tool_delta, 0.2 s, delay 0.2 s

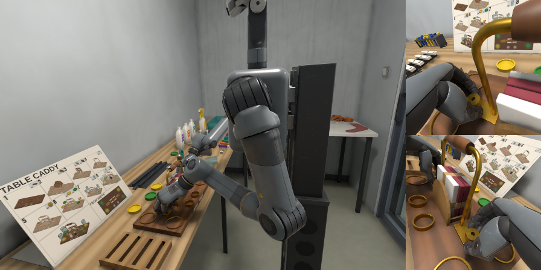R -112 495 931, 6 94 -34, -93 -7 -37, 24, tips 17 27 124, 25 68 125, 6 67 125, -13 40 67. L -180 495 711, -23 94 26, 85 7 52, 24, tips 17 -28 124, 25 -67 125, 6 -70 125, -13 -40 66. Base. Camera 545, -2 27 96, 100 6 0

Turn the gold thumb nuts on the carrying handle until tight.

R500499500501501496481t501512497i500494498m500495498r500500497 L500501500501500496482t501493498i500504498m500505498r500500497 B500500500
